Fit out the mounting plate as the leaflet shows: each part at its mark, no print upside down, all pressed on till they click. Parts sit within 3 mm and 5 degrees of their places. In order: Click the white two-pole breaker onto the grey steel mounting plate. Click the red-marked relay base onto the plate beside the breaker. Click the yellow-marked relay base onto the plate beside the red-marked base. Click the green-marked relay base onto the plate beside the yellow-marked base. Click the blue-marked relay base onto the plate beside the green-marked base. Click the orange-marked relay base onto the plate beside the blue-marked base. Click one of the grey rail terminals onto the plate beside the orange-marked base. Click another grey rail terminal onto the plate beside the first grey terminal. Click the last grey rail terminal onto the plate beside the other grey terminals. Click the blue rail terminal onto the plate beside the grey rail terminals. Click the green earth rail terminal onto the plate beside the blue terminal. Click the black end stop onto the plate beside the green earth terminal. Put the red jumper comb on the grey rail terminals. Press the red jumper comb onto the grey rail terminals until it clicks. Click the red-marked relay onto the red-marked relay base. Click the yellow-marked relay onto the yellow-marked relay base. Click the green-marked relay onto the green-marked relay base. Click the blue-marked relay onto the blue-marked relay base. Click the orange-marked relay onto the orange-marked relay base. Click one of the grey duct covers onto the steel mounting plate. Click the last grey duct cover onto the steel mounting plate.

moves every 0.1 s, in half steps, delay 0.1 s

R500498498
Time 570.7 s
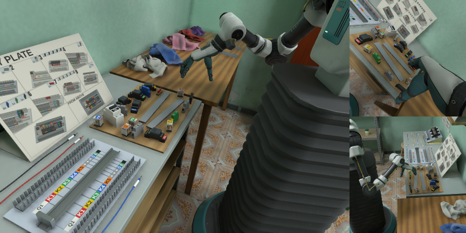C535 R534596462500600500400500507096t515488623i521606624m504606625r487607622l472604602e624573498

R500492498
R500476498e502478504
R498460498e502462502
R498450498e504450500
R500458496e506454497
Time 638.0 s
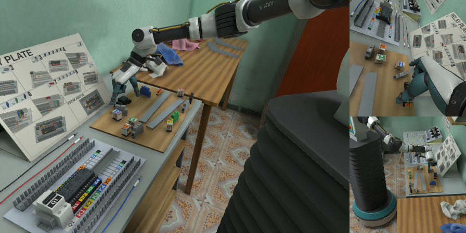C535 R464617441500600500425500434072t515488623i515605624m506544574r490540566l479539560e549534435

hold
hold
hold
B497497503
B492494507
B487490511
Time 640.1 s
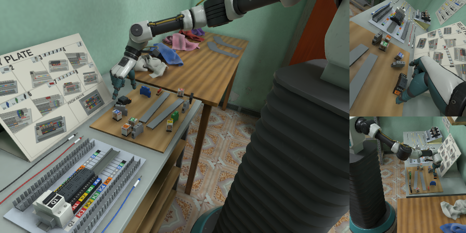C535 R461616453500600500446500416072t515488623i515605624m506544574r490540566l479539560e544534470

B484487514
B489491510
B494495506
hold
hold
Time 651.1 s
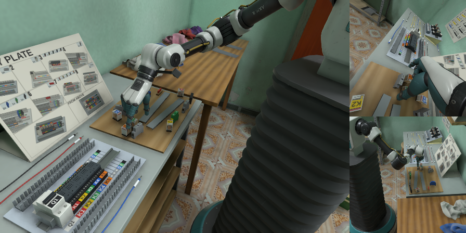C535 R481616408501600499449500414062t515495625i515599625m506544574r490540566l478539559e556550473

hold
hold
R502504498t500508499i500489500
R502508498502500500500t500510499i500487500
R502510498t500509499i500489500
R502510498502500502500t500511500i500488500
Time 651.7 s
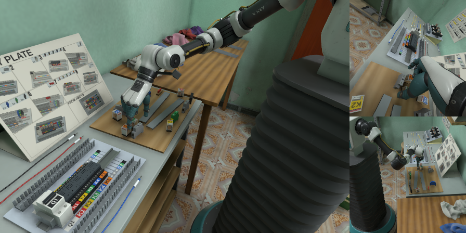C535 R481617408501600500449500414049t515502625i515589625m506544574r490540566l478539559e557552472

R502518498t500513500i500488500
R502524498t500512500i500488500
R500520498t500509500i500488500
R500514498t500509500i500489500
Rt500509500i500494500
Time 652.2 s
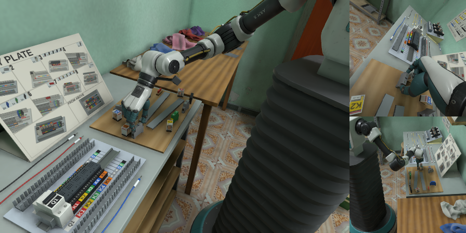C535 R481622408500600500449500414024t515519624i515571626m506544574r490540566l478539559e559556469

Rt501502499i501496499l501500500
Rt501508498i502490497m500500497r500501498l501500498
Rt501515497i502483495r500500497
Rt501516496m500500497r500500497l501500497
Rt501518496i502482495m500500497r500500497
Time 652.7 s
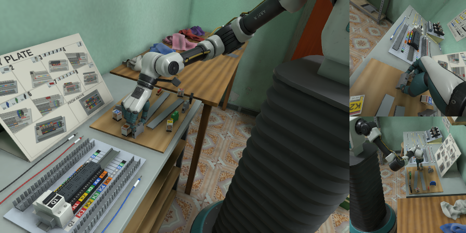C535 R481623408499600500449500414021t515520624i515568625m506544572r490540564l479539558e559556468

Rm500500497r500500497l501500498
R502494500m500500497r500500497l500500498
R502484500m500500497r500500497l500500498
R498464496500502500500
R497444492500504500500m500500497r500501497l500501498
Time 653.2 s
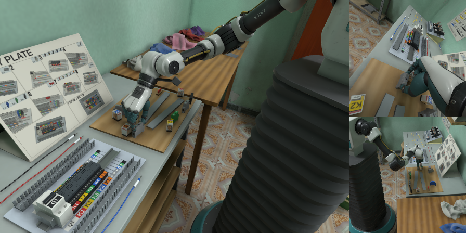C535 R481622408500600500449500414021t515520624i515567625m506544567r490540560l479540554e559555469

R494440483500512500500
R487452472500524500500m500500497l500501498
R477470457500540500500
R469486442500554500500m500501499r500502499l500501499
R462494429502566500500
